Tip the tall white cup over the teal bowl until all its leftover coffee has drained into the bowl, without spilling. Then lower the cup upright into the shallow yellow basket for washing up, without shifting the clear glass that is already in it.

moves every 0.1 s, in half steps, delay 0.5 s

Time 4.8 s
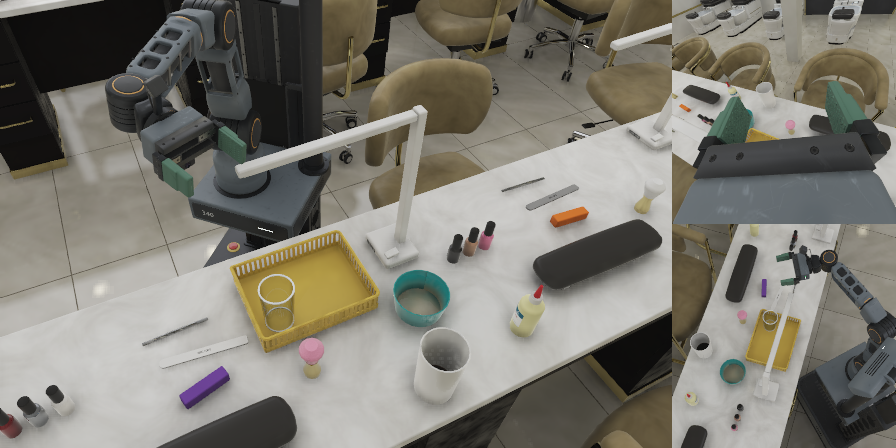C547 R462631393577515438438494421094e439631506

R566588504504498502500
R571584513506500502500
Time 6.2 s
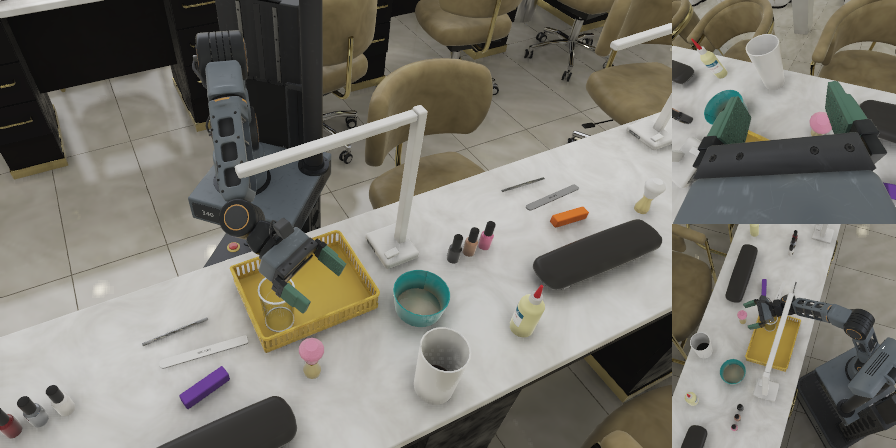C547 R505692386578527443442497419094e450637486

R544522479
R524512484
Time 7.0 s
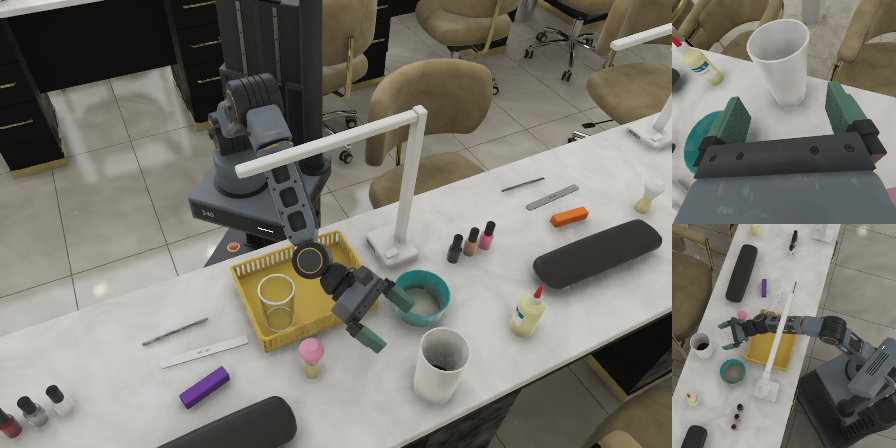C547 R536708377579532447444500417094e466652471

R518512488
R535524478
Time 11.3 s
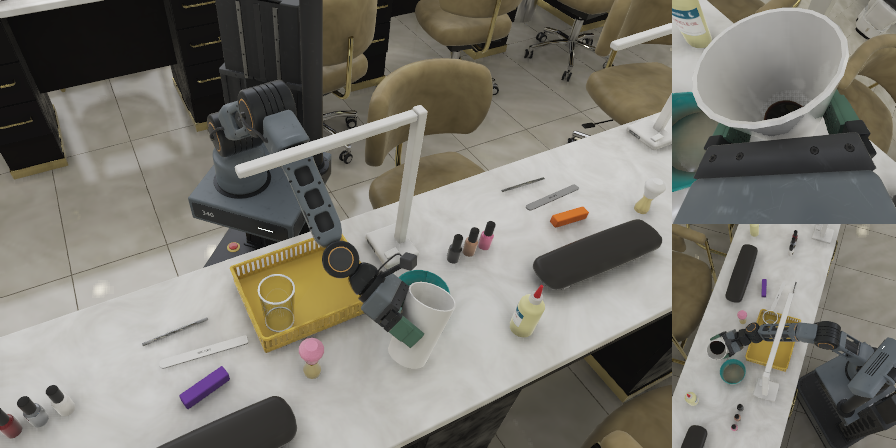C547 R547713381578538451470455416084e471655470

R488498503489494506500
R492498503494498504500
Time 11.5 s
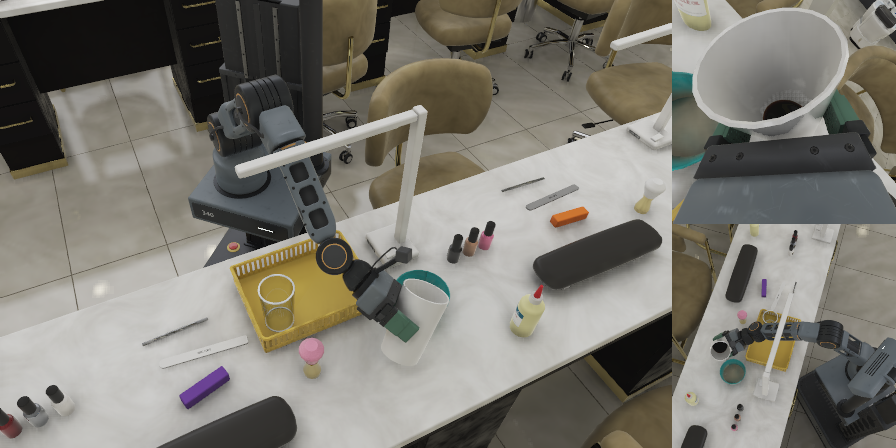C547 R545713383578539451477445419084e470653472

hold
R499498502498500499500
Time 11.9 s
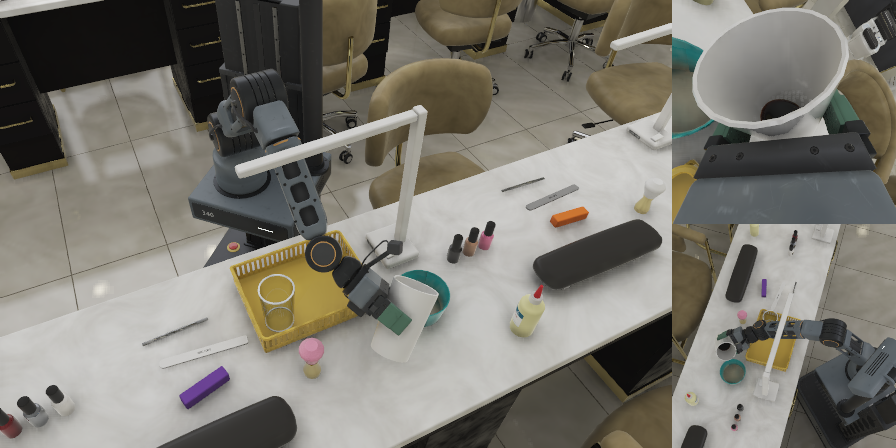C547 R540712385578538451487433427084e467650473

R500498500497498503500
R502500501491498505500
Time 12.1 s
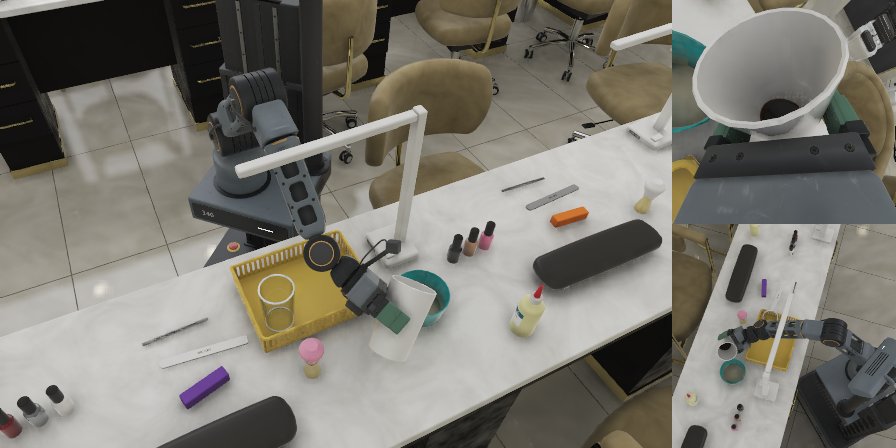C547 R540713385578539451488432428084e467650474

R504504502486498507500
R503506503481498509500
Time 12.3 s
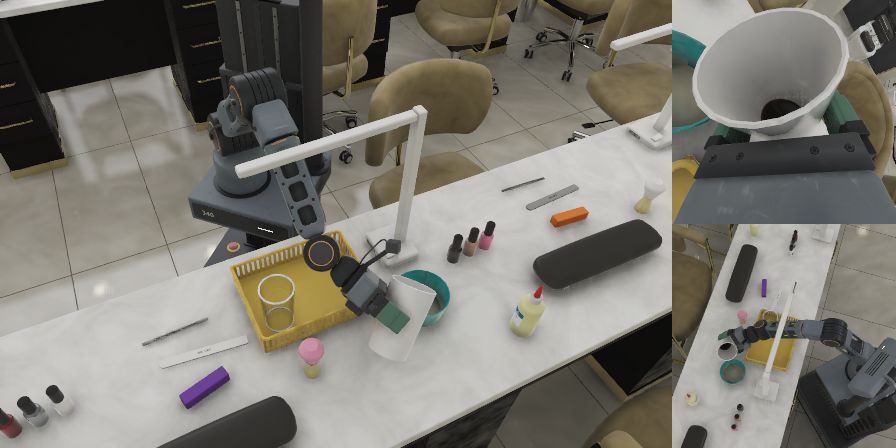C547 R540713385578538451488432428084e467650474

R505506504475496513500
R505504504470494513500
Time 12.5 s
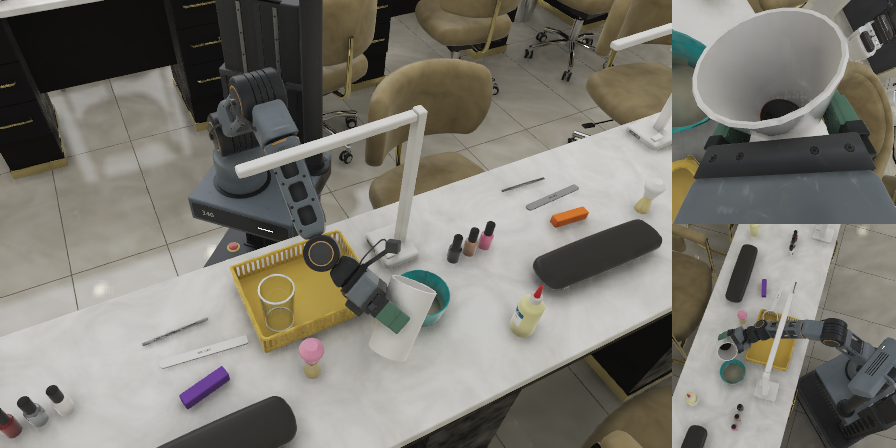C547 R540713385578538451489432428084e467650474

R507504505470494515500
R507504505470496513500
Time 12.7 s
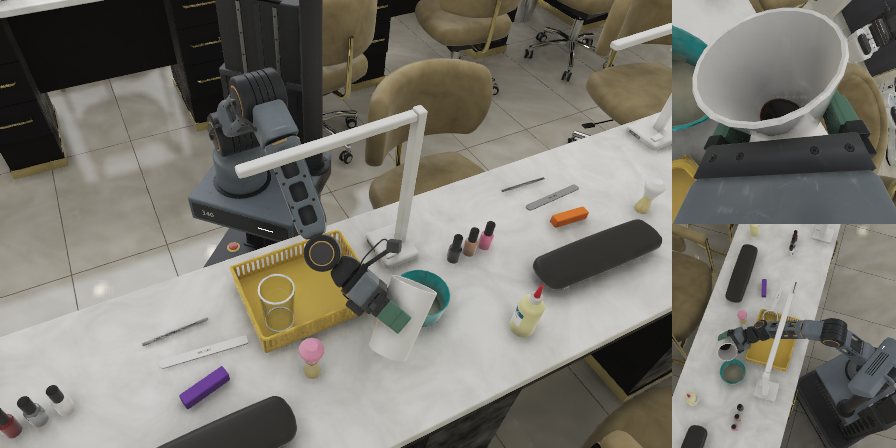C547 R540713385578538450491429431084e467650474

R506502507474496511500
R505500504478496510500
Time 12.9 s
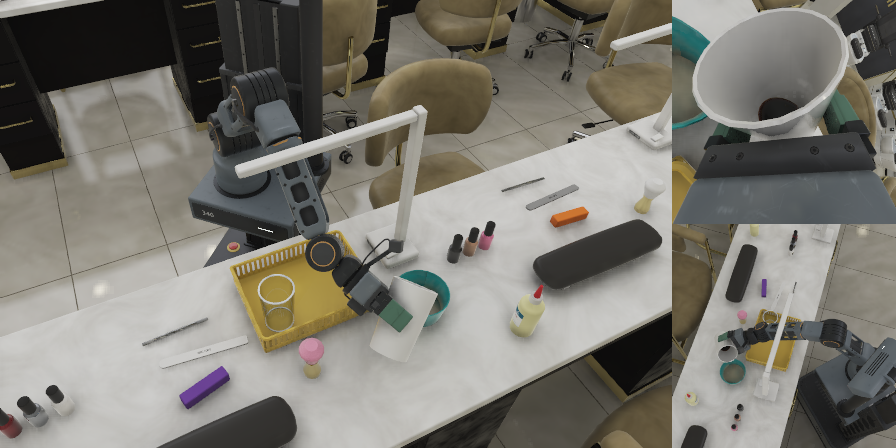C547 R541714385577538448495423436084e468650474

R503498503482496507500
R503498503484498506500
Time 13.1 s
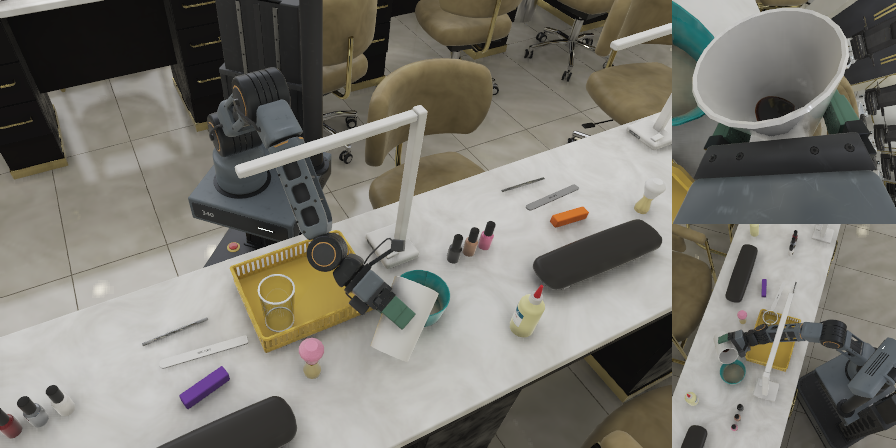C547 R541714386576536446500416445084e468650474

R501498503489498506500
R503496503491498505500
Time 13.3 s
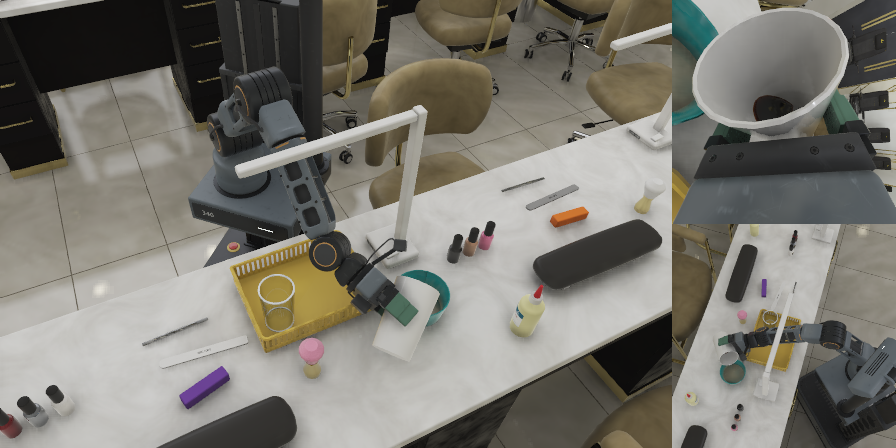C547 R542715386575534443505411454084e469650475

R501496503492498503500
R501496503490498502500
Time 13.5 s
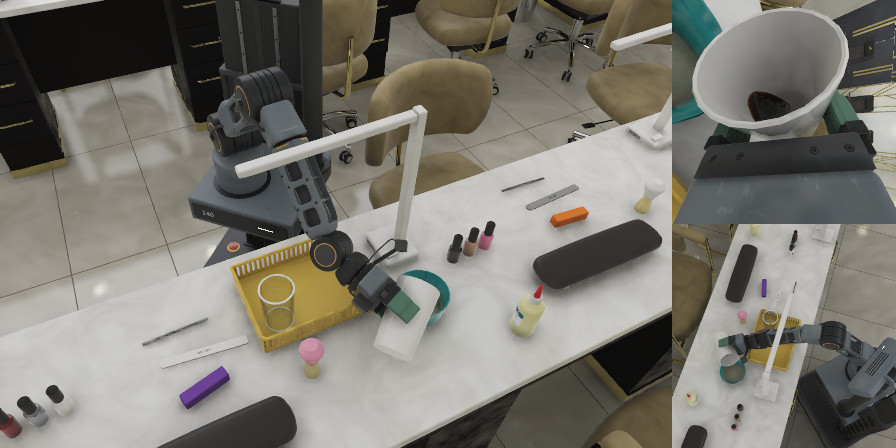C547 R543715386574532442509408461084e470650475

R501496503490500502500
R501496503492500503500
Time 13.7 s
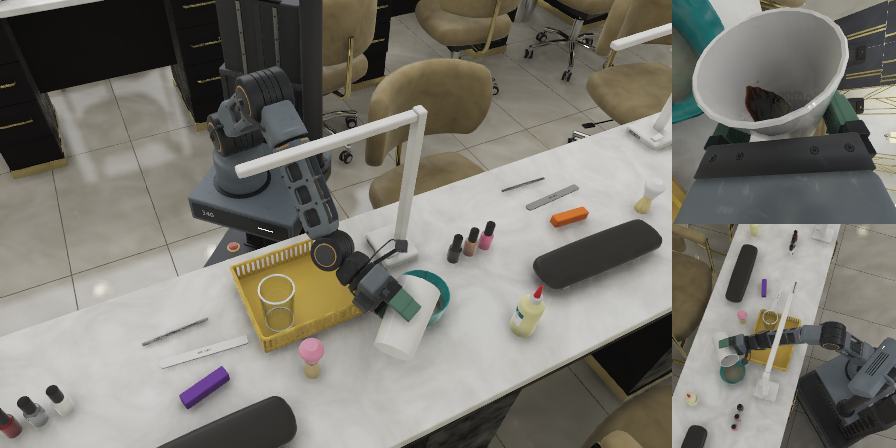C547 R543715387574531440511407466084e470650475

R502494501492498503500
R502492501492498503500
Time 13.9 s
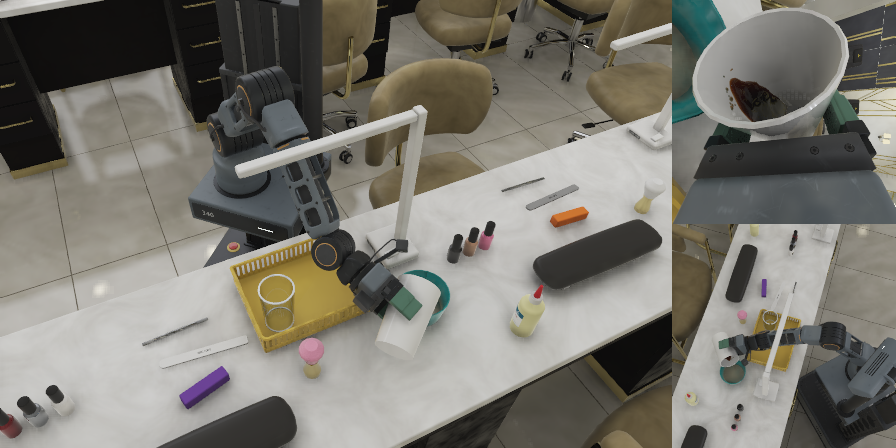C547 R543715387574530440513406469084e470650475

R501492503492498503500
R501492503493500501500
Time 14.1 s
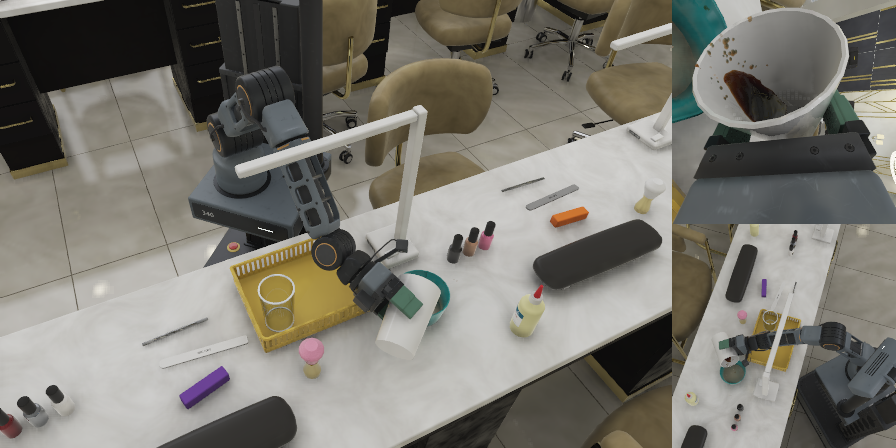C547 R543715387574529440514405472084e470650475

R501492503493500501500
R501492503492498503500
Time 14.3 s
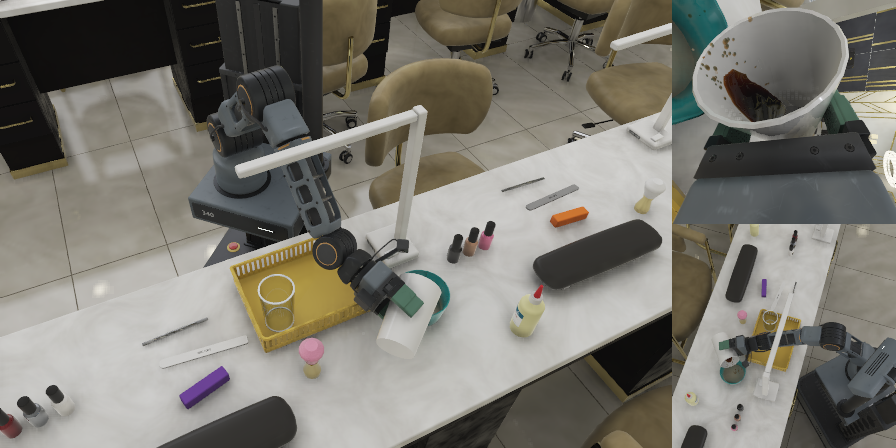C547 R544715387574529439516405474084e471650476

R501492503492498503500
R501494503492498503500
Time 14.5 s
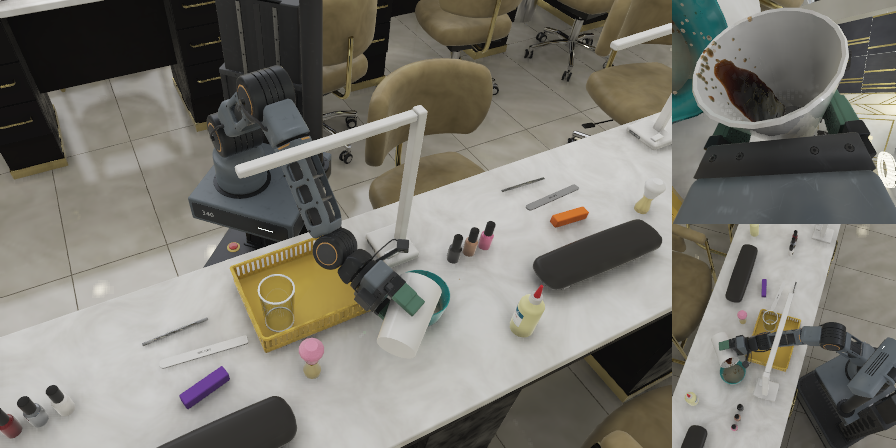C547 R544714387574528439517404477084e471650476

R501494503492498503500
R501492503490500502500
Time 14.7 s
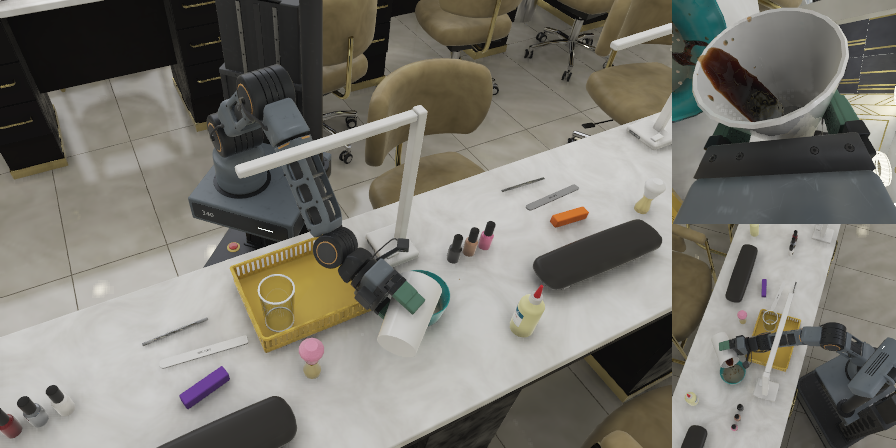C547 R544713388574527438518404480084e471650476

R503492503490500502500
R502492505490498504500
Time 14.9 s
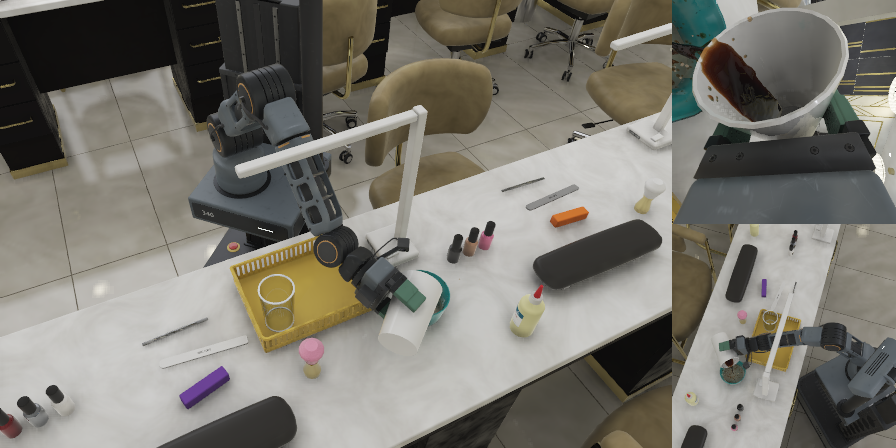C547 R544713388574526438519403483084e471650476

R502490505490498504500
R502488505487498505500
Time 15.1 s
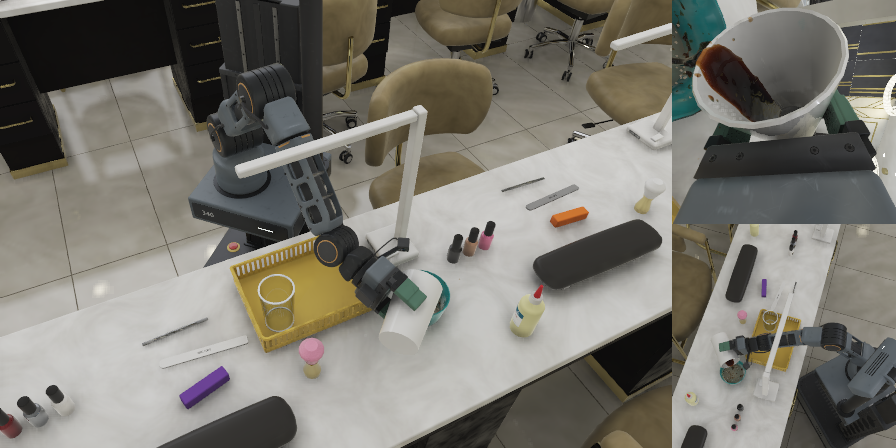C547 R544712388574525438521403485084e471649476

R506486507482498506500
R506484507480496507500
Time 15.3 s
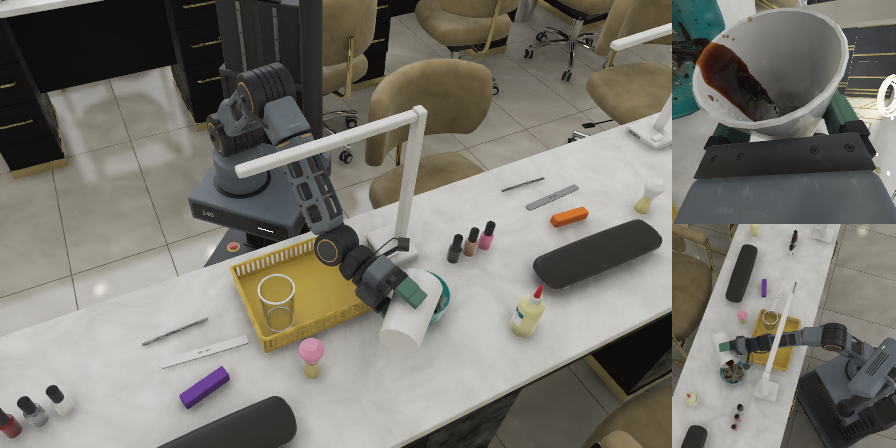C547 R545712388574524437522403489084e471649477

R505482509480496507500
R503482508482496507500
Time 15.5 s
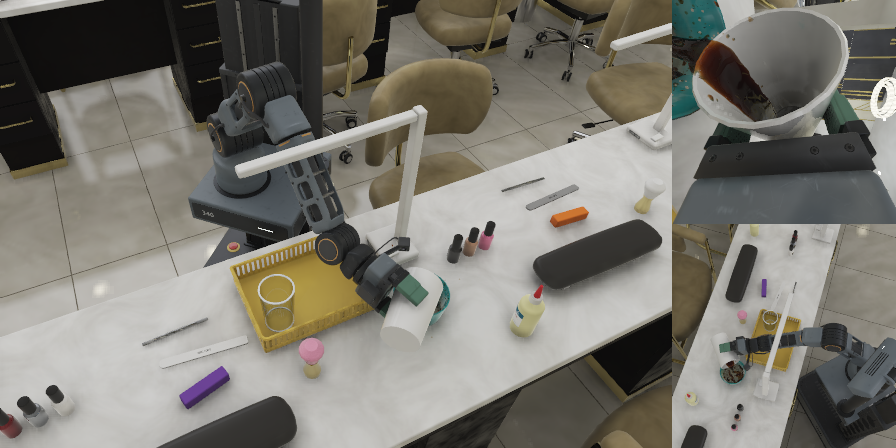C547 R545711389574523436524403493084e471649477

R503486508485498504500
R502490505490498504500
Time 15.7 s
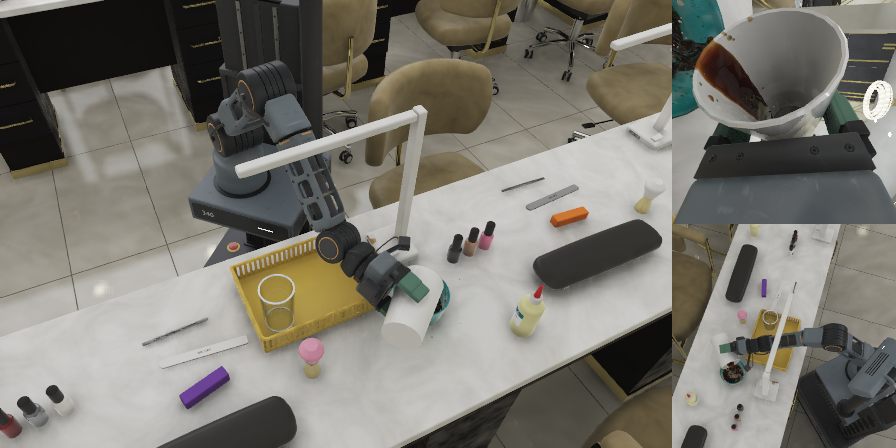C547 R545710389574521436526403498084e471649478

R501496503495500502500
hold
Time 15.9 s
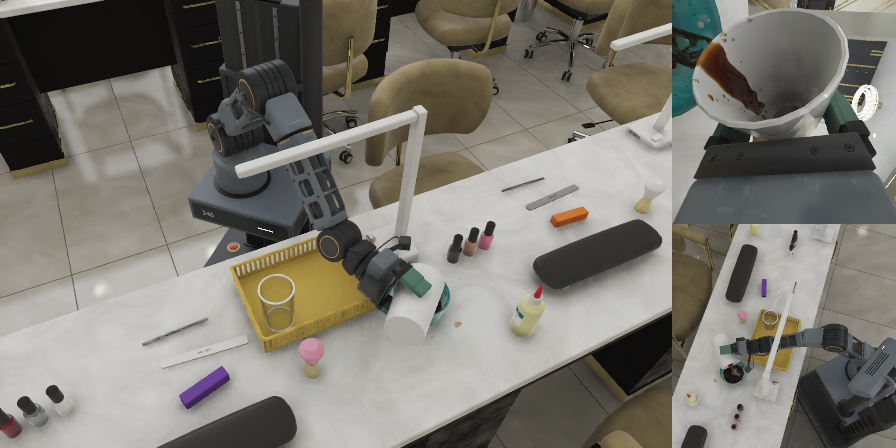C547 R546708390574518435528404505084e471648478

hold
hold
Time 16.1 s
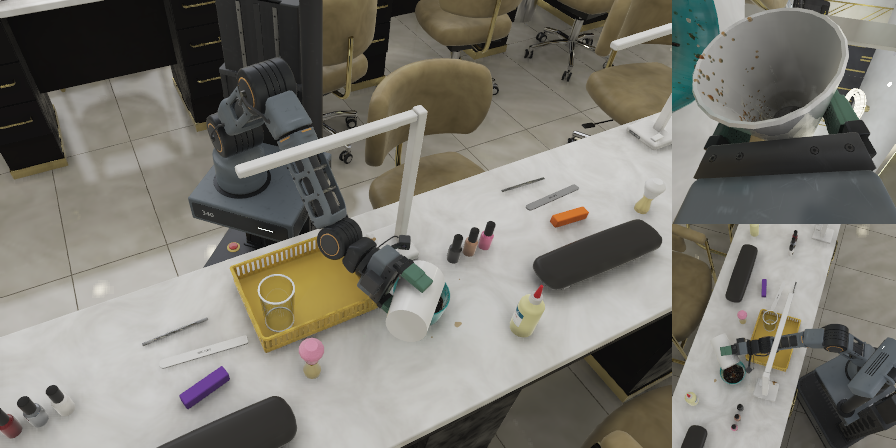C547 R546706391574516435531406512084e471648479

hold
hold
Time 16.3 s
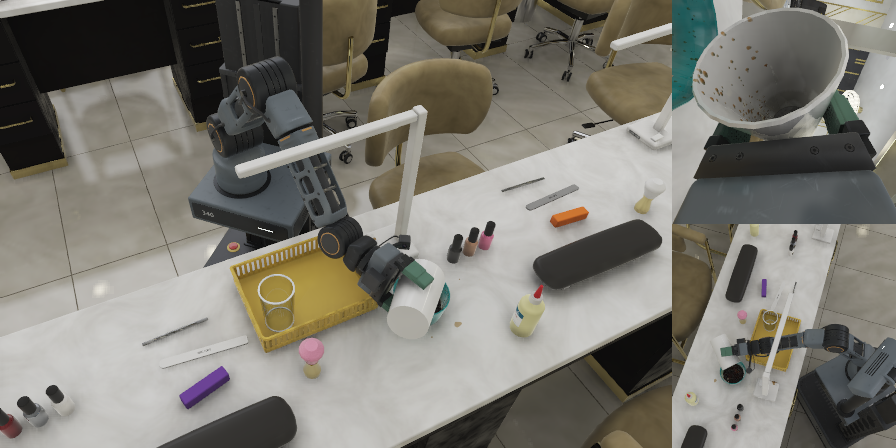C547 R547706391574515435532406515084e471648479

hold
R500498500503500497500
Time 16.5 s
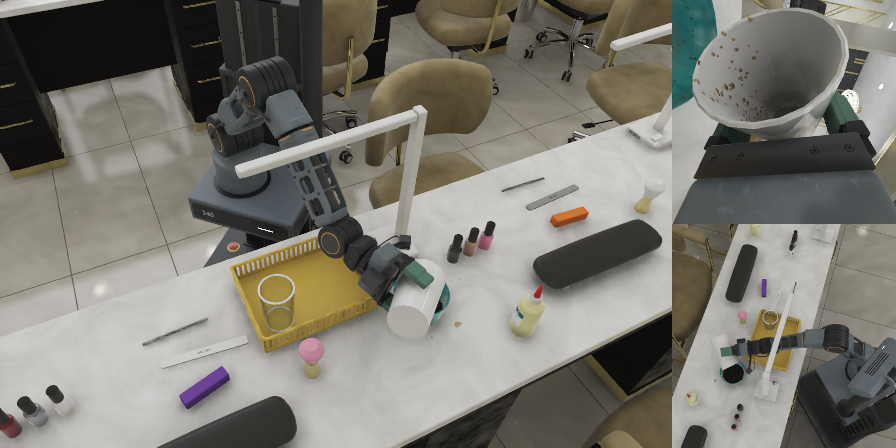C547 R547706391574515435532406515084e471647479

R500498500510500496500
R500498500518500493500
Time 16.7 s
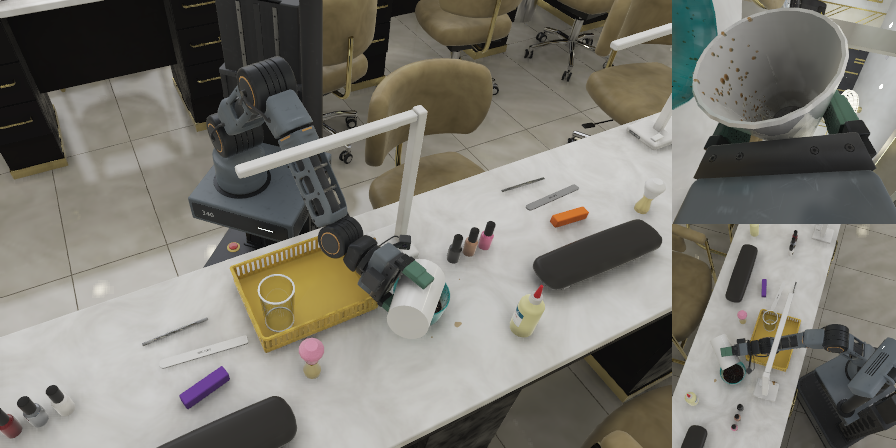C547 R547706391574515435532406515084e471647479

R497494501526502489500
R491490505533502488500
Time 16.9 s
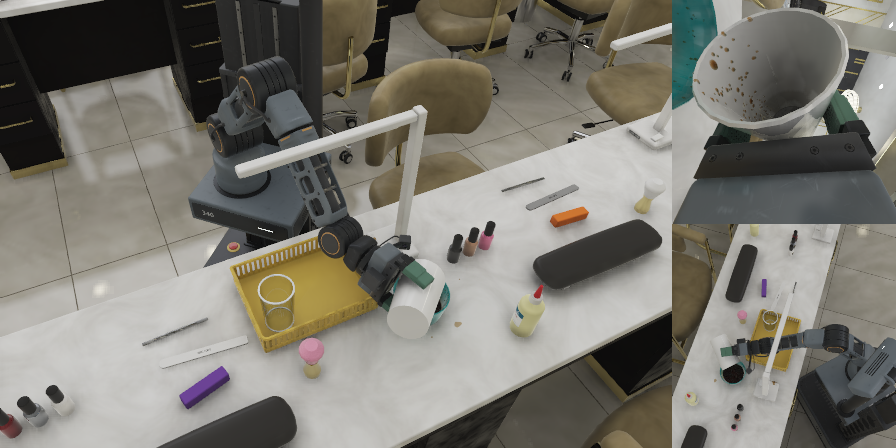C547 R547706391574515435532406515084e471648479

R485484509539504486500
R475484513539506484500
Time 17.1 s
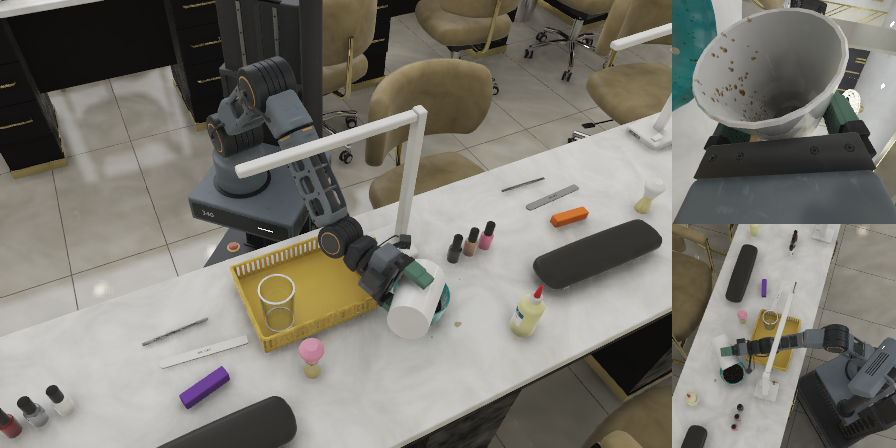C547 R547706391574515435531406513084e471648479

R464486519540508482500
R452490525542508483500
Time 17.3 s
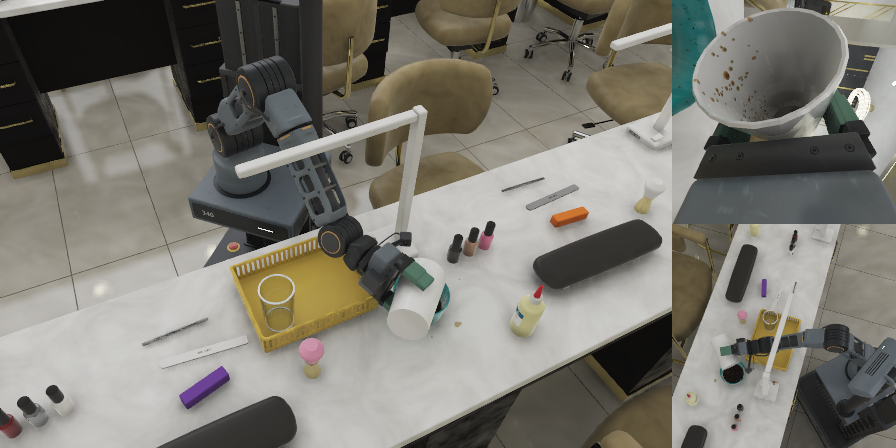C547 R547706391575518436528404505084e471647479

R446492529542508483500
R444494530541508480500
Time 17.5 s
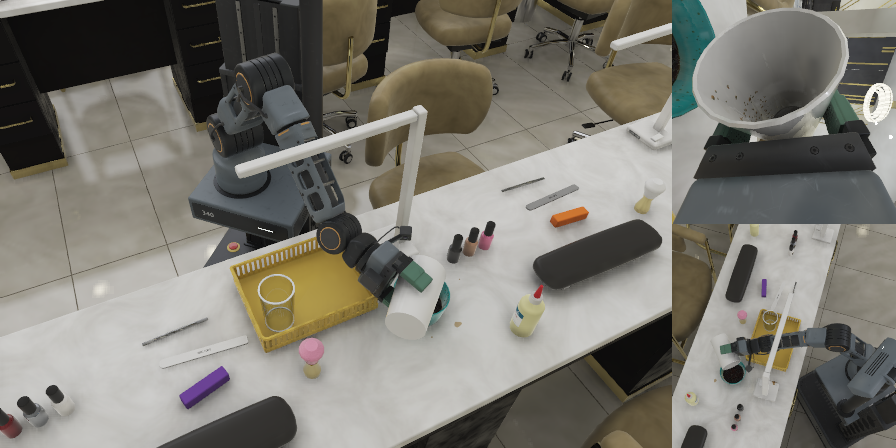C547 R546705392575523438523403492084e470646480

R445492531541506480500
R448492530541504480500
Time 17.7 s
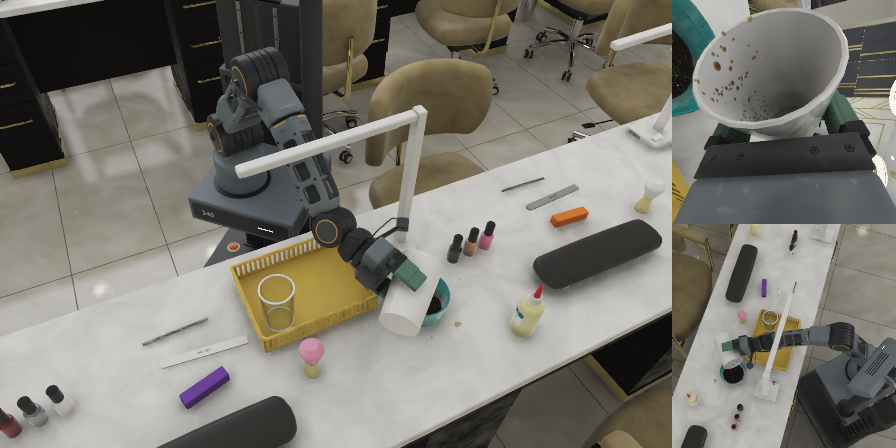C547 R543704394575528440517404477084e468644482

R448494530542504479500
R449494533544504478500
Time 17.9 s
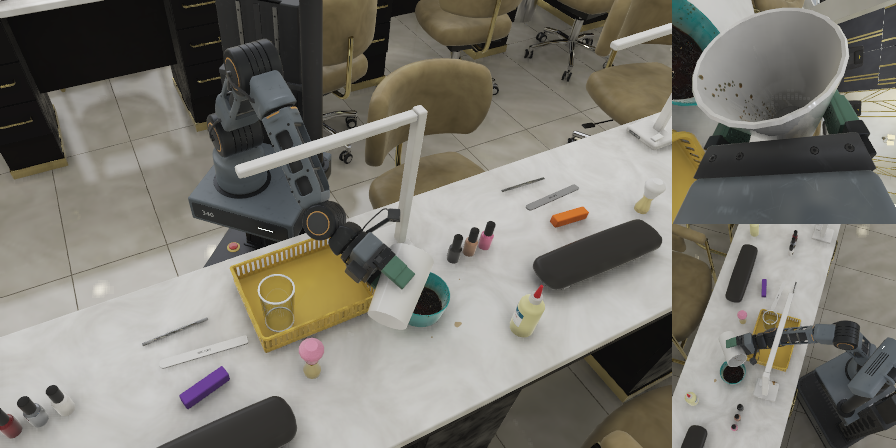C547 R538703397575532443510408462084e464641485

R452494536547502477500
R453498539547502477500
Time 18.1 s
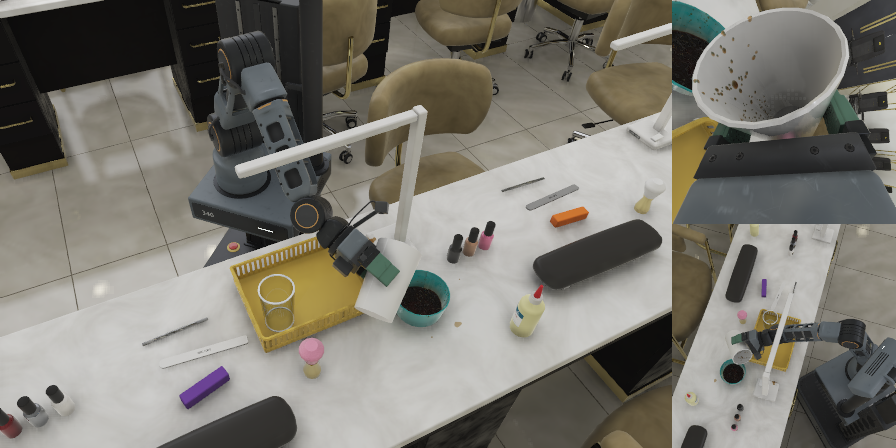C547 R532702400576535446503414448084e461639488

R454502541548502475500
R455502544548502475500
